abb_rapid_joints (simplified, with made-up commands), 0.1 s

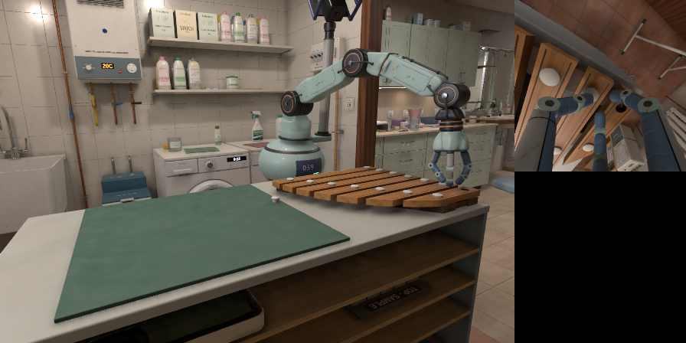R joints -8 59 55 -2 57 8, 675 89 59, 8 0 -100, 100 1 8, 30, tips 0 -20 143, 21 13 147, -21 12 147. Torso joints 317. Base. Camera 1191 -819 294, -88 43 -21, 45 89 -3
MoveAbsJ [-7.7,59.0,55.4,-1.5,56.7,8.1], v10, fine, tool0;
g_MoveTo 30.1;
Set_thumb [0.0,-19.8,142.9];
Set_index [21.4,12.6,146.9];
Set_middle [-21.3,12.2,146.7];
Set_torso [317.2];
Set_base [0.0,0.0,0.0];

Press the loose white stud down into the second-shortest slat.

MoveAbsJ [-7.7,61.0,54.1,-1.7,55.2,8.3], v100, fine, tool0;
g_MoveTo 34.2;
Set_thumb [0.0,-26.8,148.9];
Set_index [21.7,13.2,146.6];
Set_middle [-21.2,12.2,146.7];
Set_torso [316.1];
Set_base [0.1,0.0,0.0];
